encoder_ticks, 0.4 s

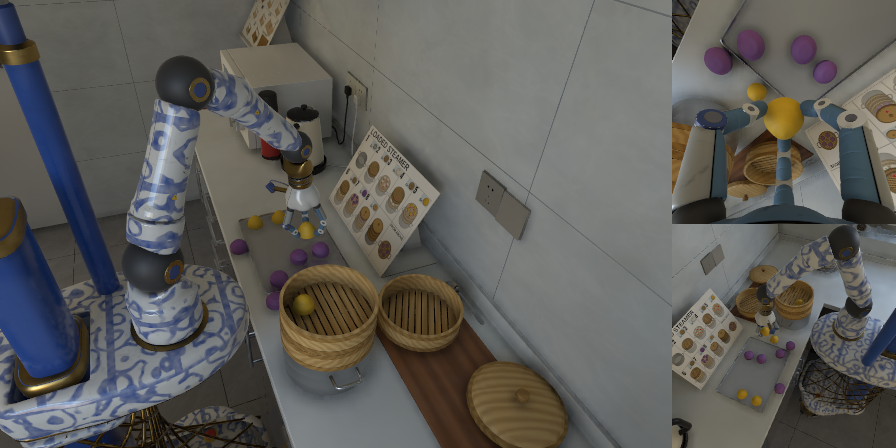R joints -40 21 -14 117 5 38 8, 433 186 180, 9 0 -100, 96 26 9, 43, tips 0 -29 146, 26 14 146, -25 15 146. Torso joints 580. Base. Camera 121 -741 968, 31 72 -62, 93 -37 3
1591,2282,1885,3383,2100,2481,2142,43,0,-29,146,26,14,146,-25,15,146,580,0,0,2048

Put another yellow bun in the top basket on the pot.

1672,2162,1832,3454,2072,2500,2079,28,0,-25,145,19,11,144,-19,11,144,580,0,0,2048
